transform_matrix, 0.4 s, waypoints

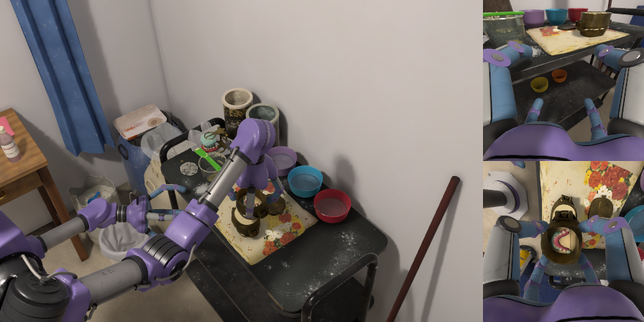R 713 -174 965, -3 10 -99, 60 -79 -10, 85, tips 0 -52 178, 52 0 178, 1 53 178, -54 0 179. L 619 82 770, 71 -68 -18, -40 -60 70, 154, tips 0 87 179, 87 0 179, 0 -87 179, -87 0 179. Camera -30 -912 2176, 49 51 -71, 67 -74 -6
right matrix: 0.796 0.604 -0.031 0.713 0.604 -0.791 0.102 -0.174 0.037 -0.100 -0.994 0.965; gripper: 0.085; thumb: 0.000 -0.052 0.178; index: 0.052 0.000 0.178; middle: 0.001 0.053 0.178; ring: -0.054 0.000 0.179
left matrix: 0.581 -0.396 0.710 0.619 0.422 -0.599 -0.680 0.082 0.695 0.696 -0.181 0.770; gripper: 0.154; thumb: 0.000 0.087 0.179; index: 0.087 0.000 0.179; middle: 0.000 -0.087 0.179; ring: -0.087 0.000 0.179

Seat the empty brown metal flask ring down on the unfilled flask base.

right matrix: 0.959 0.284 0.009 0.711 0.281 -0.954 0.108 -0.286 0.039 -0.102 -0.994 0.964; gripper: 0.070; thumb: 0.000 -0.037 0.173; index: 0.030 0.000 0.171; middle: 0.000 0.030 0.171; ring: -0.030 0.000 0.172
left matrix: 0.579 -0.399 0.711 0.609 0.425 -0.596 -0.681 0.091 0.696 0.696 -0.175 0.771
